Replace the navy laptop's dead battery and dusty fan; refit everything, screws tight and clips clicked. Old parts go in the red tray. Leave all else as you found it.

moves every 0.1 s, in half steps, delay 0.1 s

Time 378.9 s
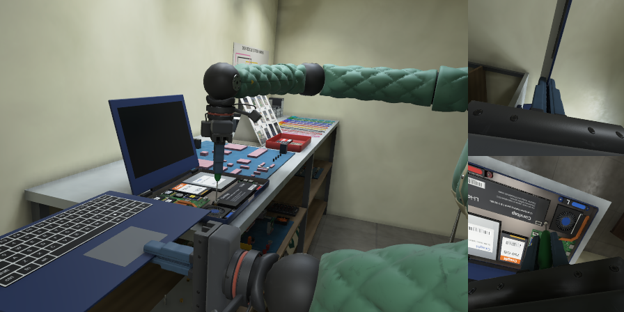C514 R493560459500600500526500403017e568501562 L473562362407500537500400500003e603499264

R504496503500388500500
R504496503500388500500
R502496502500386500500
R502498500500388500500
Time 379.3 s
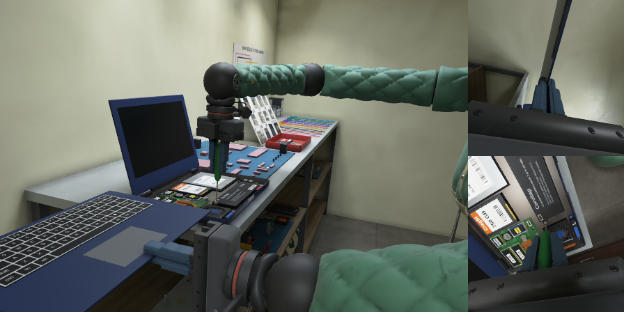C514 R493560459500600500588500452017e568501562 L473562362407500537500400500003e603499264

R502498500500390500500
R502498502500388500500
R502496502500388500500
R502496500500388500500
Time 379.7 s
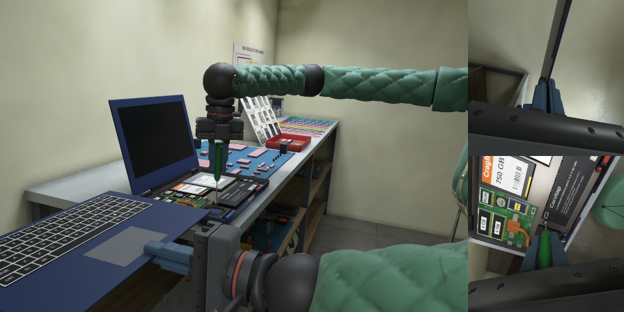C514 R493560459500600500595500531017e568502562 L473562362407500537500400500003e603499264

R502496500500386500500
R502496500500388500500
R502496502500390500500
R502498500500386500500
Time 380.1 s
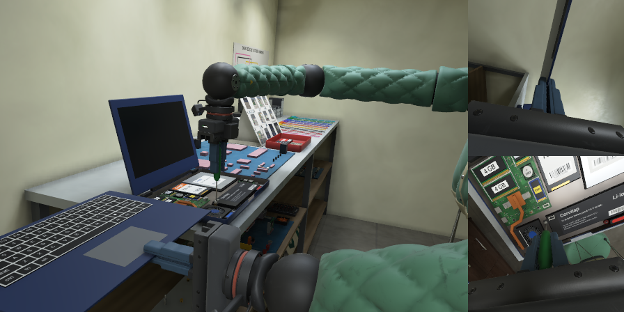C514 R493560459500600500544500590017e567502562 L473562362407500537500400500003e603499264

R502498500500386500500
R502496500500388500500
R502496500500386500500
R504498501500406500500
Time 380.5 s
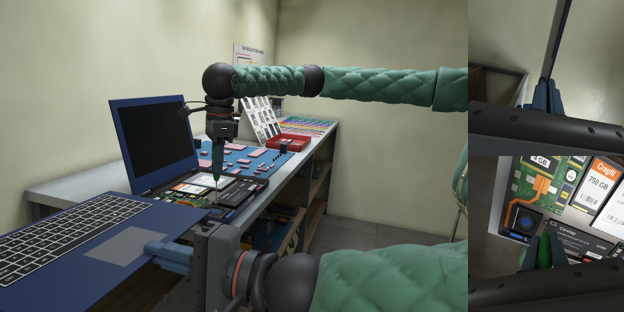C514 R493560459500600500466500594017e567502561 L473562362407500537500400500003e603499264

R504504501500450500500
R504506503500504500500
R502504502500562500500
R504502503500598500500
